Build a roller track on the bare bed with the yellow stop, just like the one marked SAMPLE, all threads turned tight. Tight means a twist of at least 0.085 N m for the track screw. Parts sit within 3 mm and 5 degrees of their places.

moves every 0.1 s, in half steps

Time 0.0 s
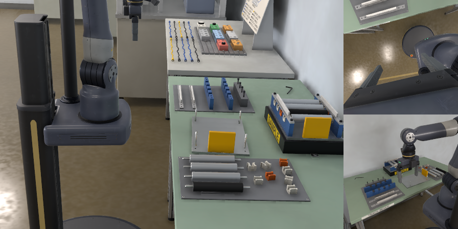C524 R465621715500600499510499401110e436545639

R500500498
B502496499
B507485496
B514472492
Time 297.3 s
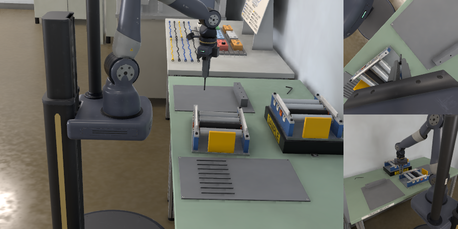C524 R536651685499600500532500595009e472546663

R453502421498444500500
R465514439498456500500
R474526458498468500500
R488530476500482500500
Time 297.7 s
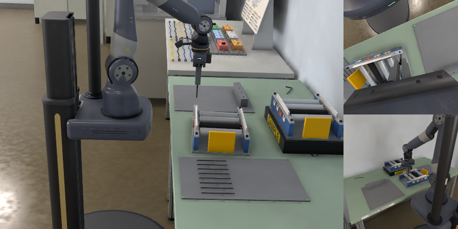C524 R529655673499600499503501600009e464545659

R496528489500494500500
R500516498
R500504500
hold
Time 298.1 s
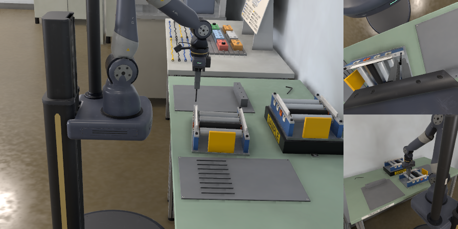C524 R529658673499600499502501600009e466545660

hold
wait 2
R500502500
R502502500
hold
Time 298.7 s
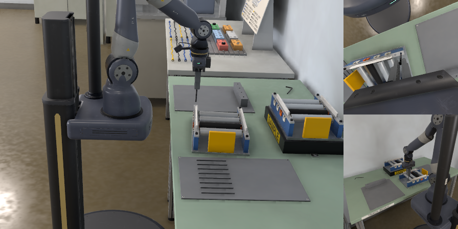C524 R529658673499600499502501600009e467545660

hold
hold
R500506500
R500514500
R500518498
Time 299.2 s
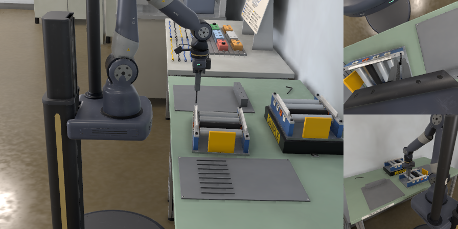C524 R529660673499600499502501600009e468545660

R500520498
R500518498
R500516500
R500512500
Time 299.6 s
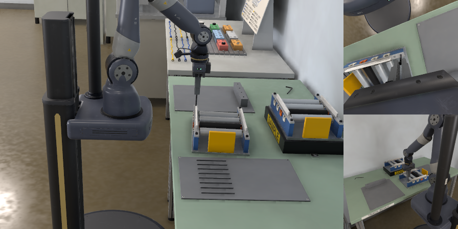C524 R529664673499600499502501600009e471545661

R500510498
R500506498
hold
hold
hold
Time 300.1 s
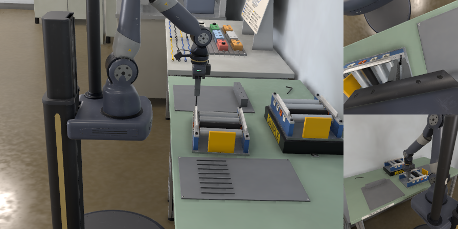C524 R529665673499600499502501600009e473546661

R500514500
R500528498
R498542498
R498548498
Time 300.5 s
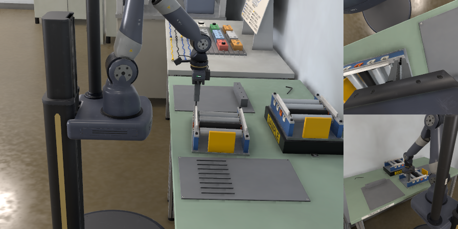C524 R529672673499600499502501600009e477547662

R500540500
R500524500
R498510498
R500504498
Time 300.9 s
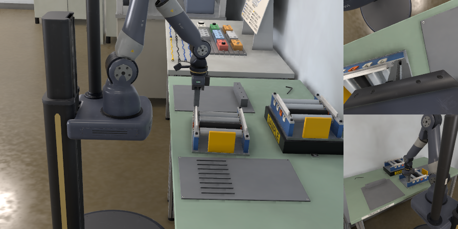C524 R529676673499600500502500600009e483548663

hold
hold
R500504498500532500500
R500504498500566500500
R500504498500592500500
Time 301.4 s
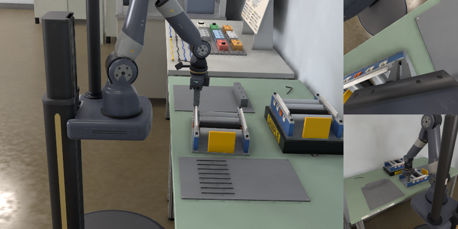C524 R529676673499600500525501597009e483548663

R500504498500608500500
R500504498500616500500
R500504498500618500500
R500504498500618500500
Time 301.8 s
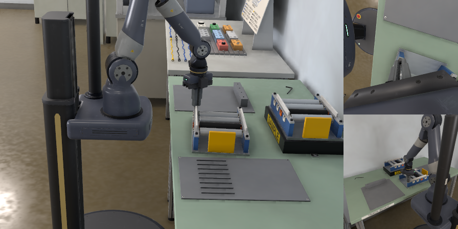C524 R529676673499600500588501547009e483548663

R500504498500618500500
R500504498500618500500
R500504498500620500500
R500504498500620500500
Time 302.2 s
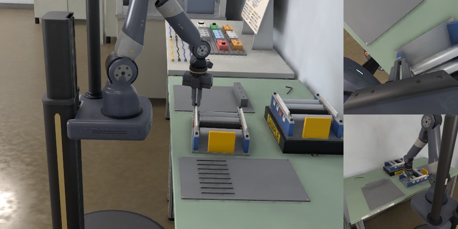C524 R529676673499600500592501462009e483548663

R500504498500618500500
R500504498500618500500
R500504498500620500500
R500504498500618500500
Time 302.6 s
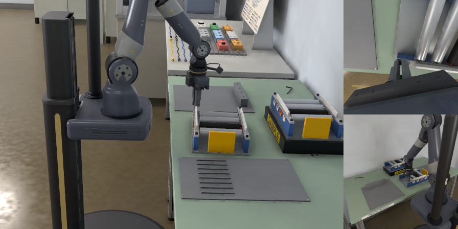C524 R529676673499600500530500405009e483548663

R500504498500618500500
R500502498500618500500
R500502498500618500500
R499502496500620500500
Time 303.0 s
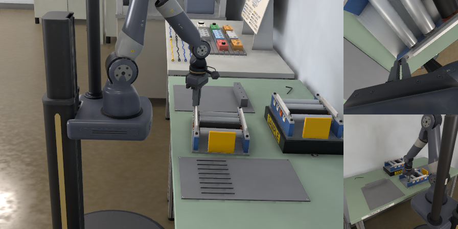C524 R529676673499600500446499416009e483548663

R499502496500620500500
R499502496500620500500
R499502496500618500500
R497502496500616500500
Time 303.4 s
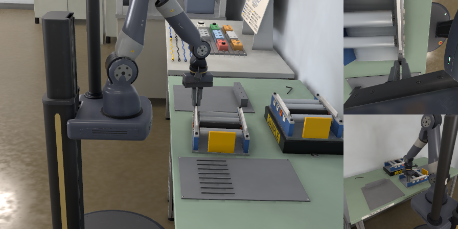C524 R529677673499600500401499488009e483548663

R497502496500618500500
R497502496498618500500
R497502496498616502500
R497502496500604502500
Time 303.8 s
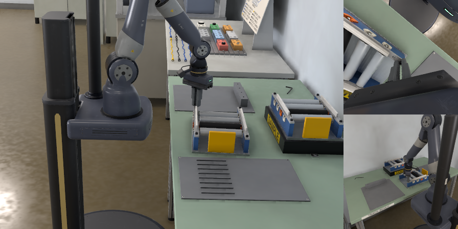C524 R529677673499600499427500568009e483548663

R497502496500576500510
R497502496500514500507
R497502496500454500500
R500498498500414500500
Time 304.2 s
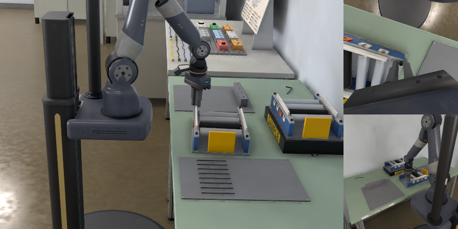C524 R529677673499600500438500578016e483548663

R500496500500392500500
R500494500500384500500
R500494498500384500500
R500498498500382500500
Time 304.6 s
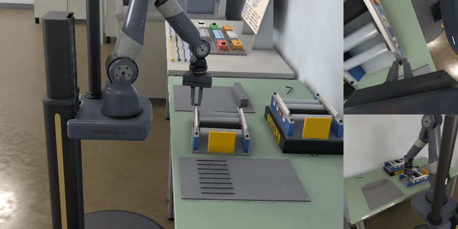C524 R529676673499600499400499507016e482548663

R500500500500380500500
R498500500500382500500
R500498498500382500500
R500498498500384500500
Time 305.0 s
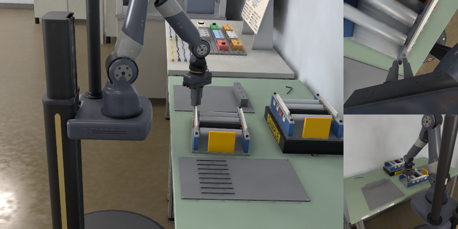C524 R529676673499600499432499427016e482548663

R500500500500384500500
R500500500500382500500
R500500498500384500500
R500500498500384500500
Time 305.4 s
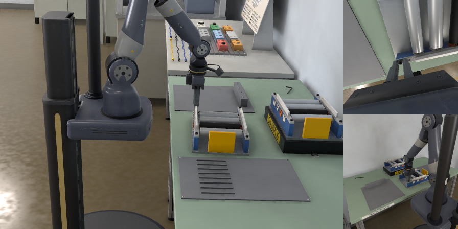C524 R529676673500600500512500401016e482548663

R498500498500384500500
R498500500500382500500
R500498500500382500500
R500498498500382500500
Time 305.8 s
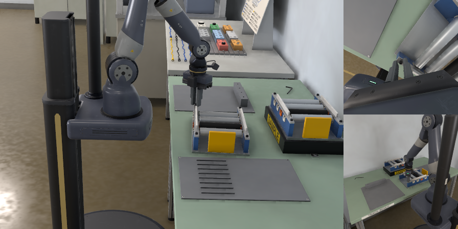C524 R529676673499600500584500446016e482548663

R500500498500384500500
R500500498500382500500
R500500500500382500500
R500500498500382500500
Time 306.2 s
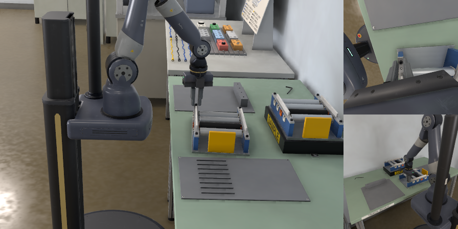C524 R529676673499600500595501530016e482548663

R500500498500382500500
R498500498500384500500
R498500500500386498500
R500498500500398500500
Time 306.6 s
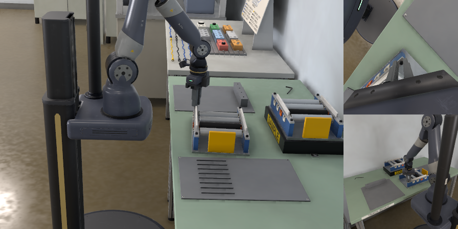C524 R529676673499600499539501592016e482548663

R500498498500420500485
R500500498502454500500
hold
R500500498500498500500
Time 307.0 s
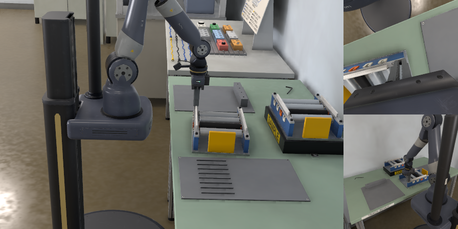C524 R529676673499600500501500600009e482548663

hold
hold
R500500498500532500500
R500500498500566500500
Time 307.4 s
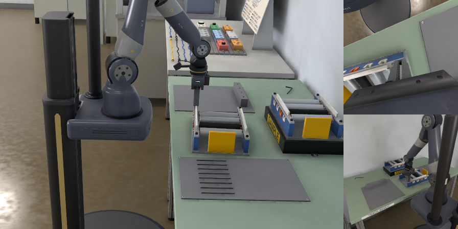C524 R529676673499600500510500599009e482548663

R500500498500594500500
R499500496500610500500
R499500496500616500500
R499500496500618500500
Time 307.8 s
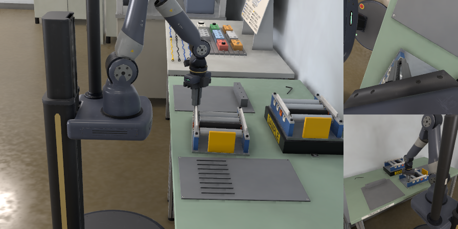C524 R529676673499600500577500564009e482548663

R499500496498616500500
R499500496498618502500
R497500496500616502500
R497500496500618500500
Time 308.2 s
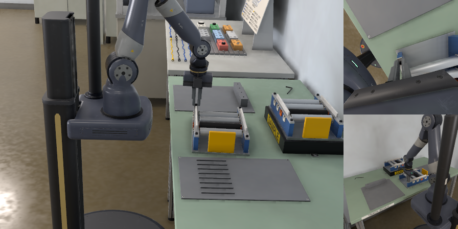C524 R529676673499600500599501483009e482548663

R497500496500618500500
R497500496500618500500
R497500496500618502500
R497500496500616502500
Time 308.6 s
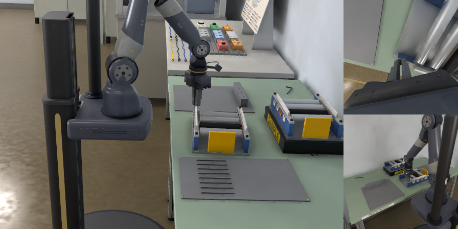C524 R529676673500600500549500413009e482548663

R497500496500618502500
R497500496500618500500
R497500496500618500500
R495500497500616502500
